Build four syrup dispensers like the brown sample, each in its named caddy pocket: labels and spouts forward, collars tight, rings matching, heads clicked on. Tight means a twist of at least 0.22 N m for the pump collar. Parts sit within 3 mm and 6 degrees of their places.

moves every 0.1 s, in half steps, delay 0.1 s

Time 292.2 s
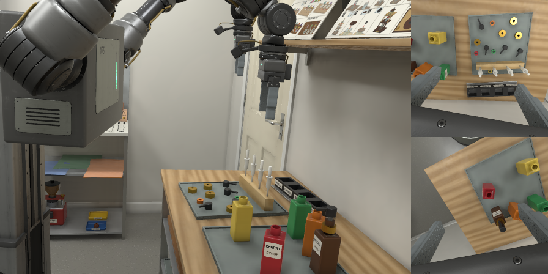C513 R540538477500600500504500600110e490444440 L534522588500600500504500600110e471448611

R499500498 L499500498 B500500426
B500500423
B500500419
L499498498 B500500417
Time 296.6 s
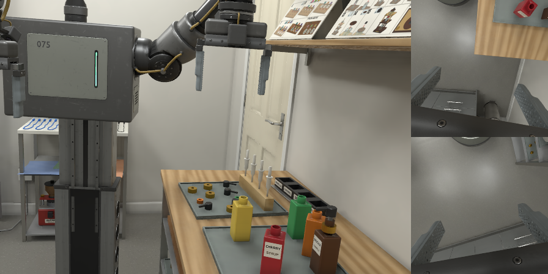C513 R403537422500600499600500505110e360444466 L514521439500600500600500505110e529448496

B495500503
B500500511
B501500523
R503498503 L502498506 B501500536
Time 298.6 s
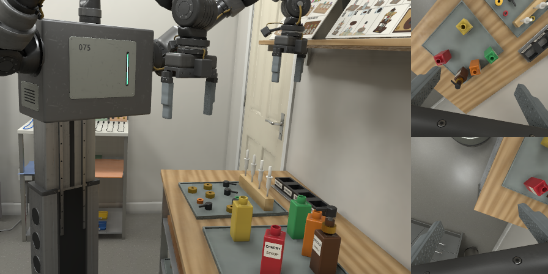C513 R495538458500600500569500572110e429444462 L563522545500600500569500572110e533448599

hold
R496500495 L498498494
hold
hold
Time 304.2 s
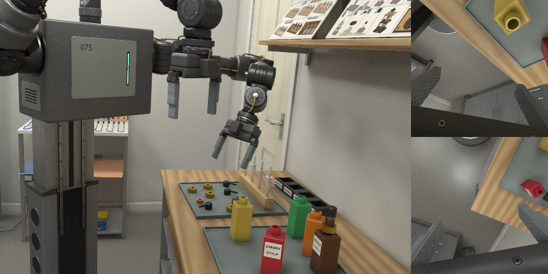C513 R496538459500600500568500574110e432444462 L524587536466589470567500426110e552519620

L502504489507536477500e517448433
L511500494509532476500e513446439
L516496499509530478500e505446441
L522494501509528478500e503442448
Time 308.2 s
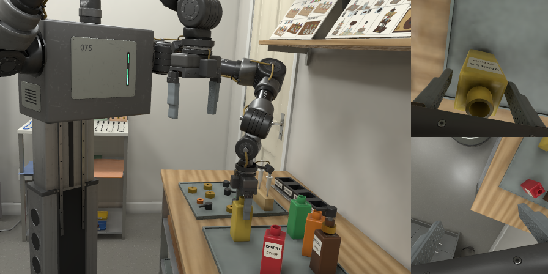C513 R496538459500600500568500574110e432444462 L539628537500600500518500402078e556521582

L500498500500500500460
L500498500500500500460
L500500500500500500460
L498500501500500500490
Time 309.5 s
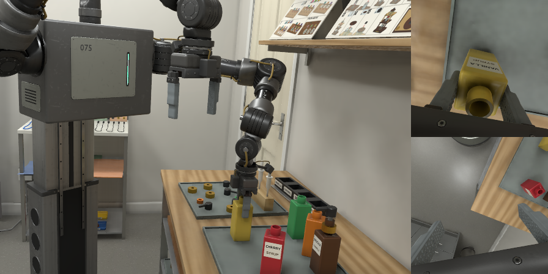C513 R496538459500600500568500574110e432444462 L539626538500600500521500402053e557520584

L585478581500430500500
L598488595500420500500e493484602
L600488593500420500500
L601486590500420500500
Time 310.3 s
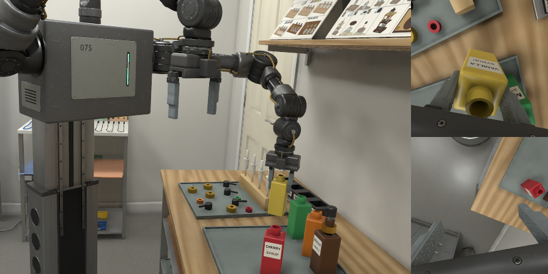C513 R496538459500600500568500574110e432444462 L576617571500600500595500469053e553515617

L591488600500416500500e495496521
L579490606502414499500
L561492616502414499500
L539494626502416499500
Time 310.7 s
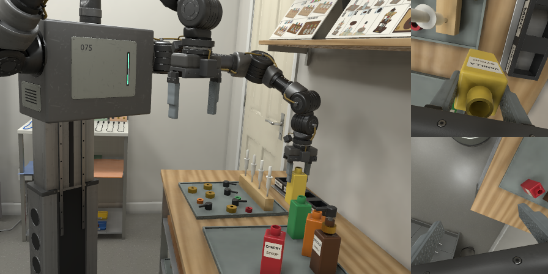C513 R496538459500600500568500574110e432444462 L595615592499600500596501528053e551515623

L521496634499416498500
L508498635499418498500
L505498636500418500500
L501500633500420500500
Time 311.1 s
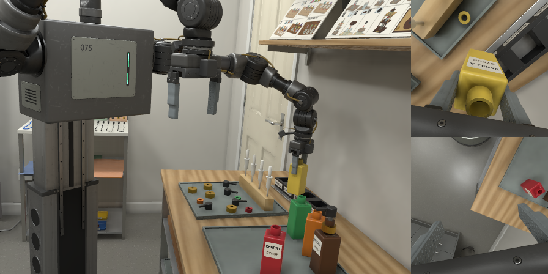C513 R496538459500600500568500574110e432444462 L601615619500600500562500578053e547518633

L502500635502420499500
L501500633502420499500
L501500626501424502500e508530474
L500500606500436500500e513546459
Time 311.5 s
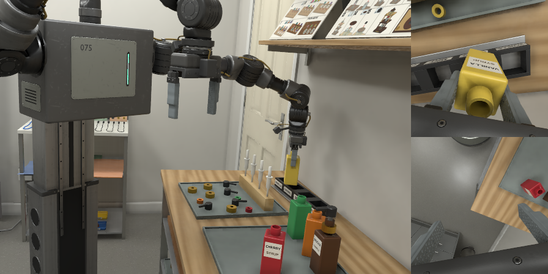C513 R496538459500600500568500574110e432444462 L601615647500600500509500600053e544521637

L505496576502454499500e512548460
L502500542502476499500e505532479
Le501514491
hold
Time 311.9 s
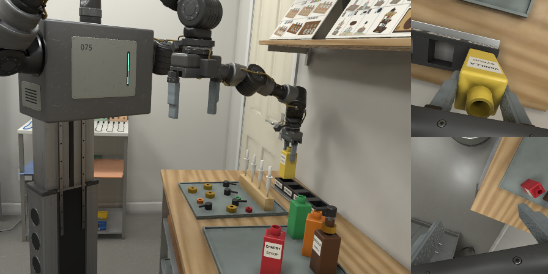C513 R496538459500600500568500574110e432444462 L601615664500600500474500597053e547529631

hold
hold
hold
L500514500
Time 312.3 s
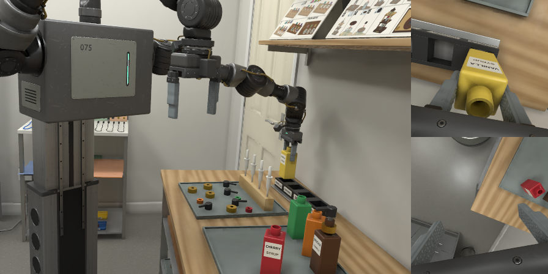C513 R496538459500600500568500574110e432444462 L601615664500600500474500597053e547530630

L502530499
L502544499
L502550499
L500546500
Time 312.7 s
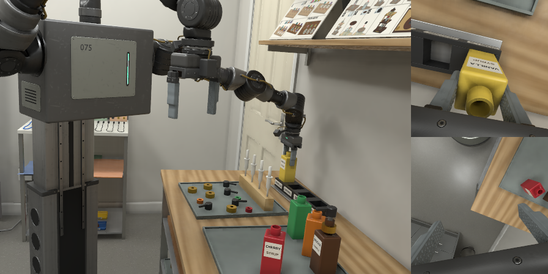C513 R496538459500600500568500574110e432444462 L602622664500600500474500597053e546534629

L498536501
L498518501
hold
hold
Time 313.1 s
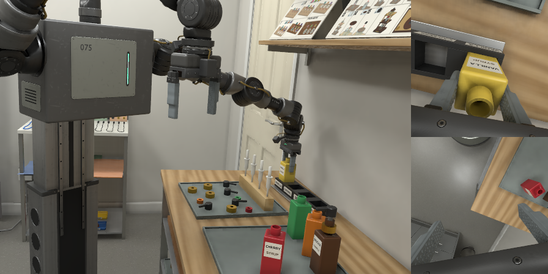C513 R496538459500600500568500574110e432444462 L602627664500600500474500597053e545540628

L500504500501500502500
hold
hold
L497502499500500500514
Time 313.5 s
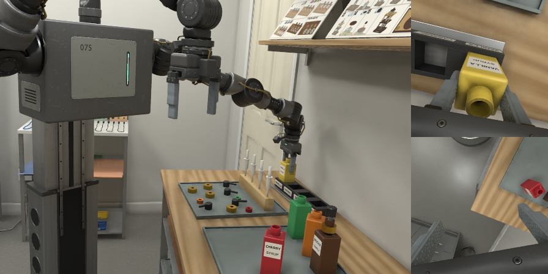C513 R496538459500600500568500574110e432444462 L602627664500600500474500596053e545541628

hold
hold
hold
hold
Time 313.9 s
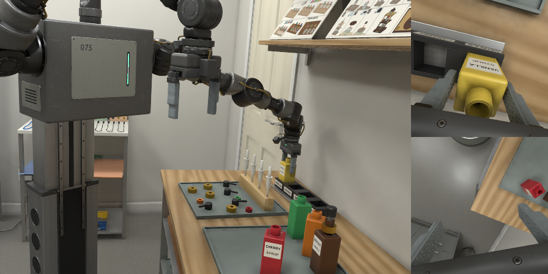C513 R496538459500600500568500574110e432444462 L602628664500600500474500596067e545541628

hold
L500500500
L500494500
L503466501
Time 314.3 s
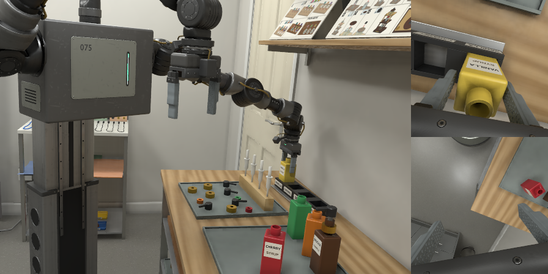C513 R496538459500600500568500574110e432444462 L601628664500600500474500596067e544541628

L501434497e514440510
L498414482501506497500e511416519
L490414459500516500510e503406539
L484436429499528503500e484420563
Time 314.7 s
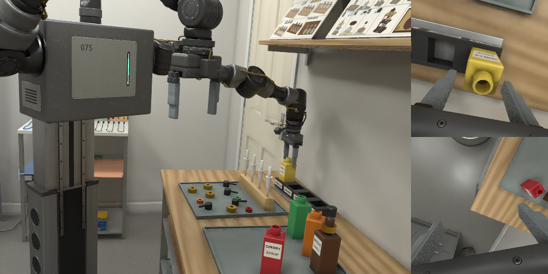C513 R496538459500600500568500574110e432444462 L602615662501600500476500597067e547530630

L484460410499538503500
L486478393501546502500
L485492378500550500500
L485502372500550500500
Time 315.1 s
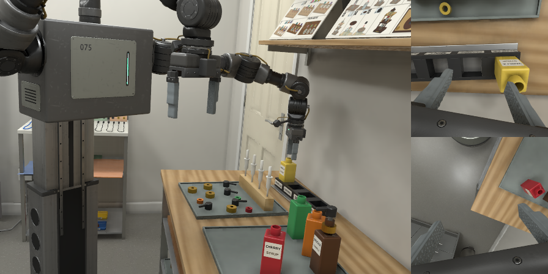C513 R496538460500600500568500574110e432444462 L599607643500600501504499600077e542518642

L485504370500552500500
L485502370498552501500
L483502372498552501500
L483504372498552501500
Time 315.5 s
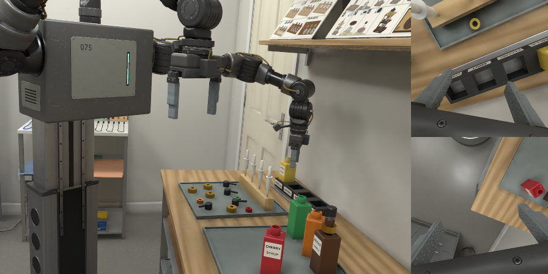C513 R496538459500600500568500574110e432444462 L596608616500600500540500592077e543517639

L483504372500552500500e529498443
L485504370500552500500
L485502372500552500500
L483502372501550502500
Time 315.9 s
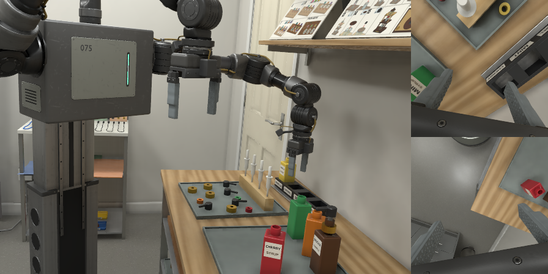C513 R496538459500600500568500574110e432444462 L593609590501600500571499570077e549517628

L483504372500552500500
L483504372498552501500
L485504376498550501500
L485502389500544500500e513496409
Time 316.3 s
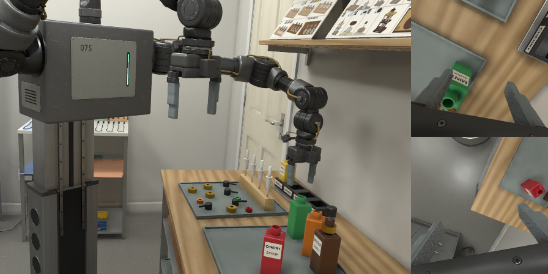C513 R496538459500600500568500574110e432444462 L590610563500600500592500539077e555519610

L488502411500536500500
L492500448500522500500
L497500480
hold
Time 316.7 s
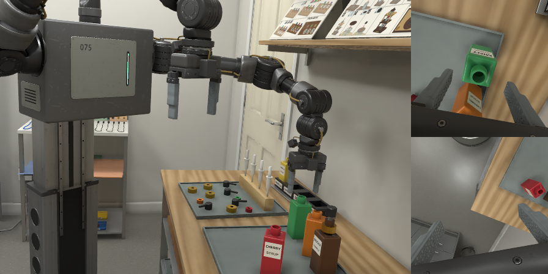C513 R496538459500600500568500574110e432444462 L588610547500600500598500518077e557519594

hold
hold
hold
L499528498
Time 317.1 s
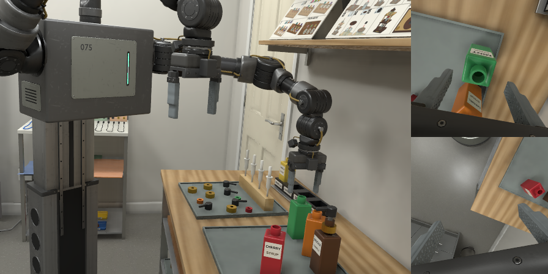C513 R496538459500600500568500574110e432444462 L588610548500600500598500518077e557519594

L497558499
L498570501
L500562500
L500548500
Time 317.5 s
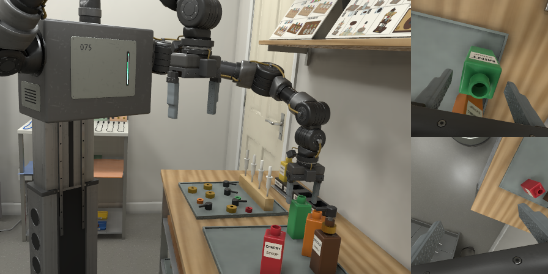C513 R496538459500600500568500574110e432444462 L588621547500600500598500518077e556524592

L497538499
L499520498
hold
L501500502
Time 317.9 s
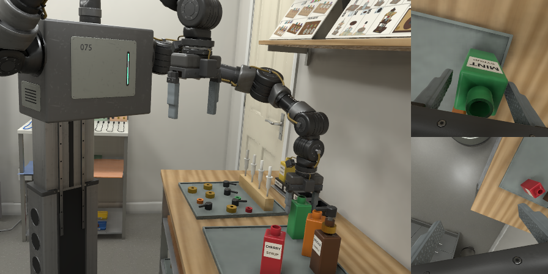C513 R496538459500600500568500574110e432444462 L588628547500600500598500518077e556529590

L499500503500500500460
L500500500500500500460
L500498500500500500460
L499498498500500500460
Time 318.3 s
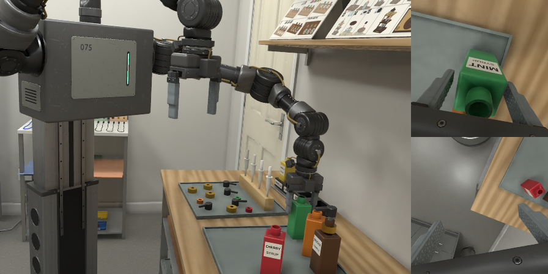C513 R496538459500600500568500574110e432444462 L588628547500600500598500518066e556529590

L500500500500500500460
L500500500500500500490
L498500501500500500490
L498500501500500500490
hold
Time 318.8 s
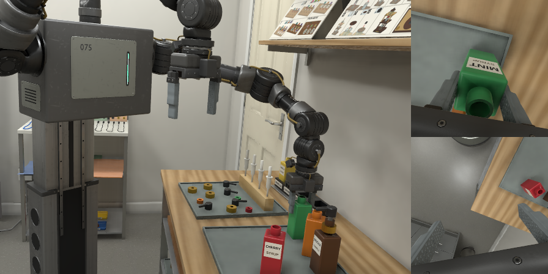C513 R496538459500600500568500574110e432444462 L588628547500600500598500518053e556529590

hold
L500500500
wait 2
L503468509500494500500
L509440526500484500500
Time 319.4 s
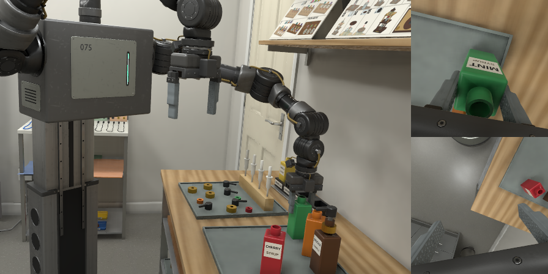C513 R496538459500600500568500574110e432444462 L587628547500600500598500518053e556529590

L522444564500460500500
L535470602500436500500
L543488625500420500500e491490579
L546492628500418500500
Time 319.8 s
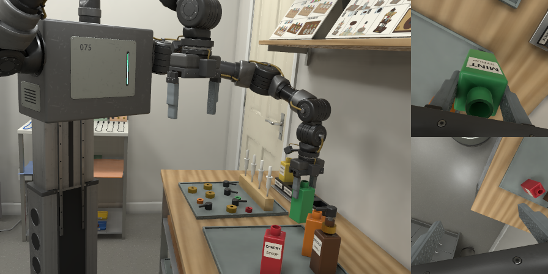C513 R496538459500600500568500574110e432444462 L593618563500600500586500550053e556524601

L544492622500420500500
L543492625500418500500
L543490625500418500500
L544490627502420499500
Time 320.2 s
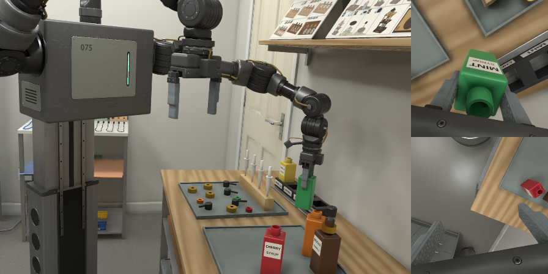C513 R496538459500600500568500574110e432444462 L601617585500600500550500587053e553524614

L543492625502420499500
L541494619500424500500e505508477
L533496595500438500500e510514450
L526494569502454499500e511526433
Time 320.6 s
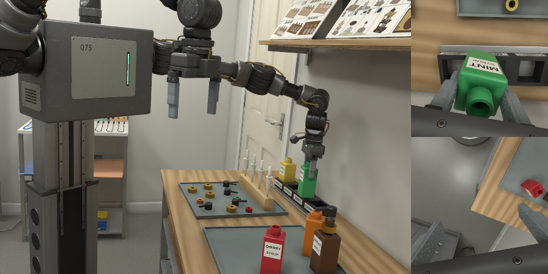C513 R496538460500600500568500574110e432444462 L611616614499600499489501599053e553525615

L516494533504476499500e507524447
L508494510
hold
hold
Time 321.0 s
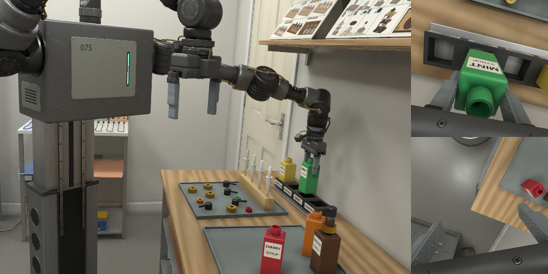C513 R496538459500600500568500574110e432444462 L613615621500600501474499596053e554529605

hold
hold
L499514498
L498530501
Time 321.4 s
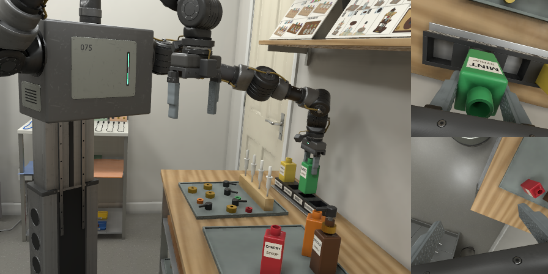C513 R496538459500600500568500574110e432444462 L613615621500600501474499597053e554529605

L498546501499500498500
L500550500
L500548500
L500536500
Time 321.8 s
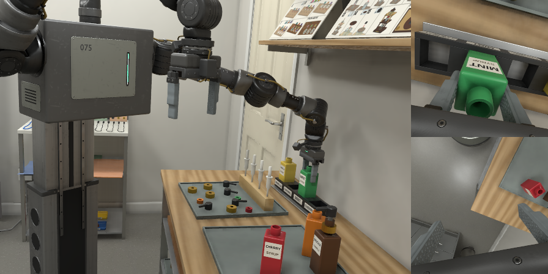C513 R496538459500600500568500574110e432444462 L613624621500600500474500597053e553535604

L498518501
L500504500500500500500
hold
hold
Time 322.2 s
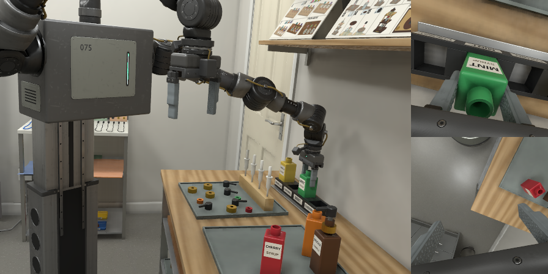C513 R496538459500600500568500574110e432444462 L613628621500600500474500596053e552539604

L500502500500500500514
hold
hold
hold
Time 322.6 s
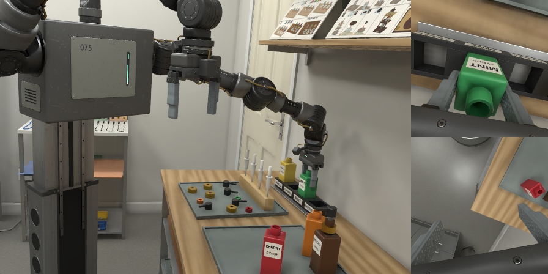C513 R496538459500600500568500574110e432444462 L613628621500600500474500596065e552539603

hold
hold
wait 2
L498498501
hold
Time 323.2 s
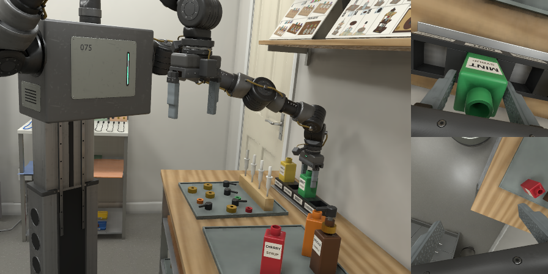C513 R496538459500600500568500574110e432444462 L613628621500600500474500597067e552539603

L500498500
hold
hold
L500466500
L499432496500502500500
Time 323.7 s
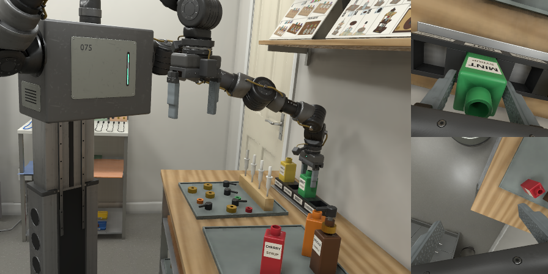C513 R496538459500600500568500574110e432444462 L613628621500600500474500596067e552539603

L493412481500510500500e511416551
L488412460501524502510e500404574
L483428426500548500500e496426567
L474460395500566500500e498456530
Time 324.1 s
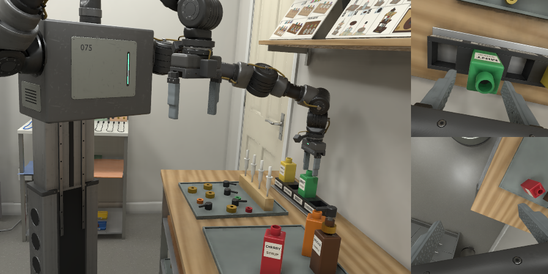C513 R496538459500600500568500574110e432444462 L613612617500600500481500598067e554524613

L474484376500576500500e505476496
L475498371501578502500
L475504371501576502500
L472502370498578501500
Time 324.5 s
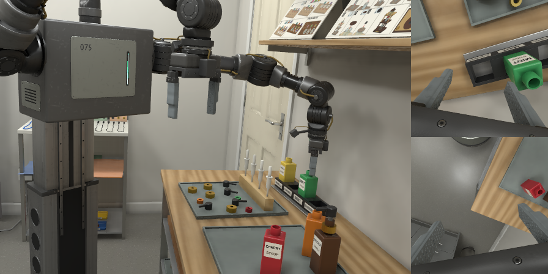C513 R496538459500600500568500574110e432444462 L608608594500600501532499595077e554517614

L471504374498578501500
L472504376500578500500
L473504372500578500500e509494415
L473504372500578500500e503490410
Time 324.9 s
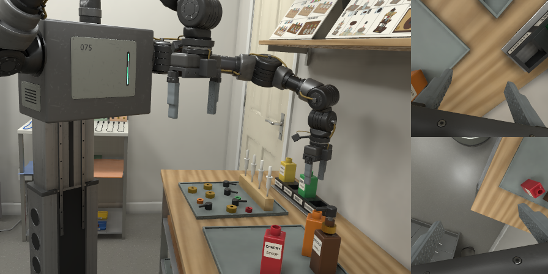C513 R496538459500600500568500574110e432444462 L603608571500600500573500569077e556517601

L473502374500578500500e502492402
L473504374500578500500e495498394
L473504374500576500500e486498386
L474504382500572500500
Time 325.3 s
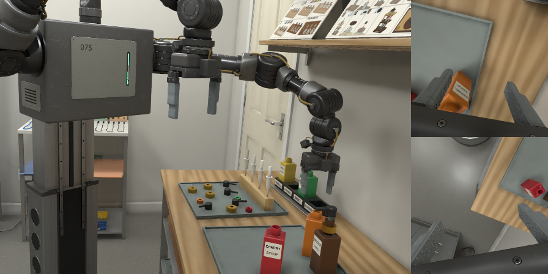C513 R496538459500600500568500574110e432444462 L597609541500600500599500511077e557516580

L479500402500560500500
L485502431500544500500
L492502465499524498500
L499500490
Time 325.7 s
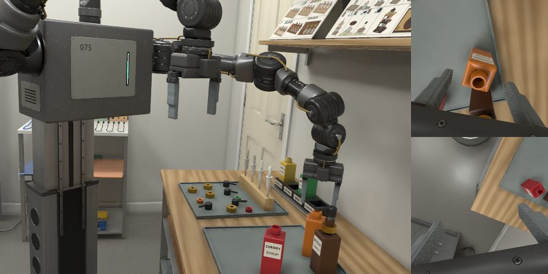C513 R496538459500600500568500574110e432444462 L592610520500600501595500468077e552516560

hold
hold
L499530498
L499558496
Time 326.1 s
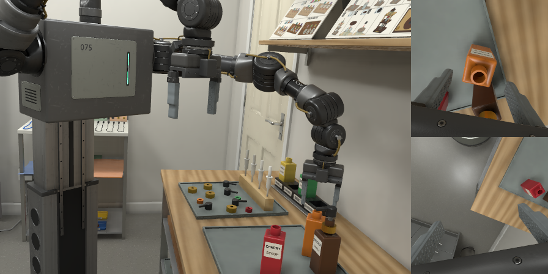C513 R496538460500600500568500574110e432444462 L592610519501600500594500465077e552516560

L497570499501500502500
L501560502
L501550502
L501538502
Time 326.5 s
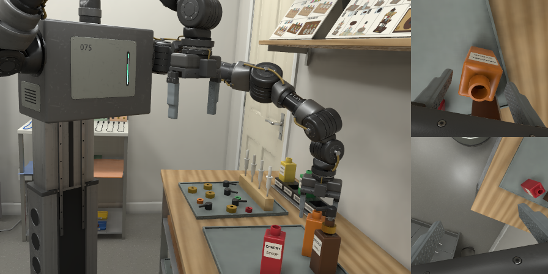C513 R496538459500600500568500574110e432444462 L592621519500600500594500465077e549526555

L497522499
hold
L500500500
L503498501500500500460
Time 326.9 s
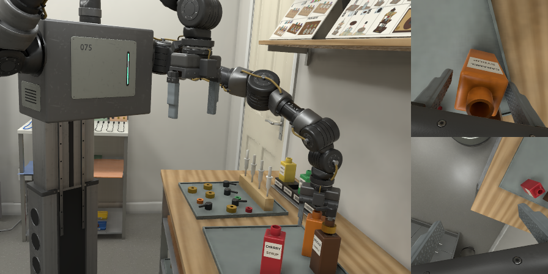C513 R496538459500600500568500574110e432444462 L592628519500600500594500465077e547530553

L500498500500500500460
L500500500500500500460
hold
L500500500500500500460
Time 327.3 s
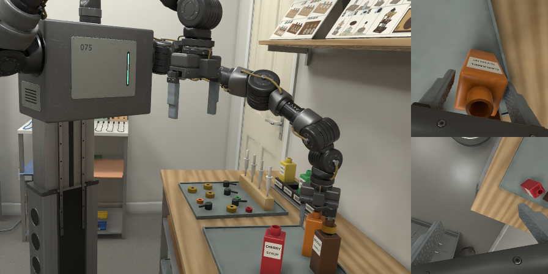C513 R496538459500600500568500574110e432444462 L592628519500600500594500465063e547530553

L498498501500500500490
L498498501500500500490
L500500500500500500490
hold
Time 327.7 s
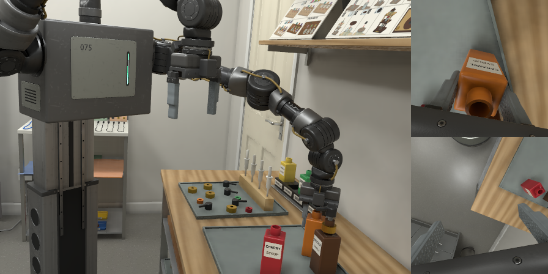C513 R496538459500600500568500574110e432444462 L592628519500600500594500465053e548530553

hold
hold
hold
L498476520500490500500
